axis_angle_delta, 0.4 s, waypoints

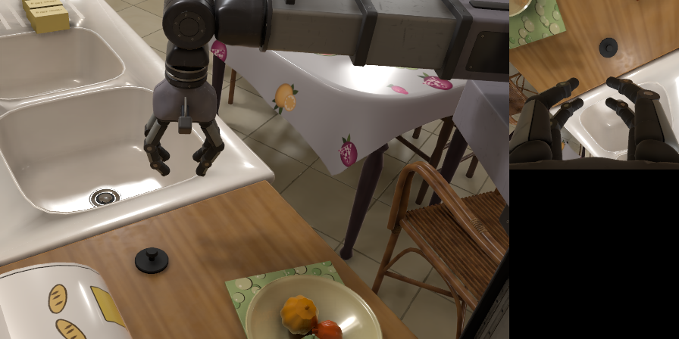R 74 689 1051, 0 0 -100, 0 100 0, 39, tips 18 -30 147, 18 26 147, -18 26 147, -18 -26 147. Camera -678 728 1637, 77 -16 -62, -11 -99 12

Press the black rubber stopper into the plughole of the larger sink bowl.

position: -5.1 4.4 0.0; rotation: 0.54 0.84 0.06 0.3; gripper: 2.1; thumb: 0.0 1.1 -0.2; index: 0.0 -1.3 -0.3; middle: 0.0 -1.3 -0.3; ring: 0.0 1.3 -0.3
